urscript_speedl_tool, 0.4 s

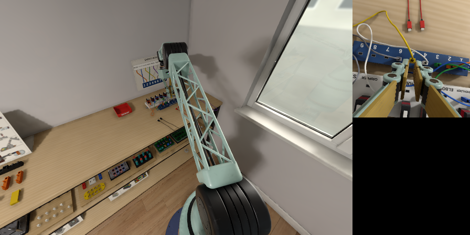R -58 660 1042, 16 95 -25, -79 -2 -61, 11. Base. Camera 751, 0 68 73, 100 0 0

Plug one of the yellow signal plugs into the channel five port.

speedl(in_tool([-0.015, 0.003, 0.043, 0.02, 0.05, 0.04]), a=5)
rq_move(255)
set_base([0.000, 0.000, 0.000])
